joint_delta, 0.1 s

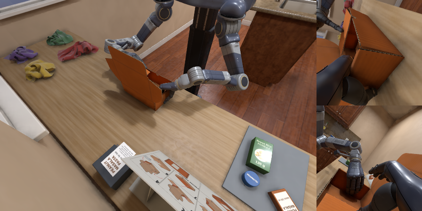R joints 46 47 -54 83 115 -79 -67, 479 -77 131, 4 70 -71, 4 71 70, 89, tips 16 -3 125, 21 101 126, 4 102 125, -12 102 122, -28 100 105. L joints 52 45 -71 101 68 -67 -70, 505 101 19, 51 -6 -86, 4 100 -5, 3, tips 15 -31 124, 21 -49 123, 5 -50 125, -12 -51 121, -28 -51 109. Torso joints 532. Base. Camera 922 412 638, -47 -39 -79, -61 79 -2

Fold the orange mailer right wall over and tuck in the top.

R523534514493532472515505t499495499i500500500m500500500r500500500l500501500 L502493497491500504494498t506458478i498515492m500511494r501504498l501503499 T499 B500500500
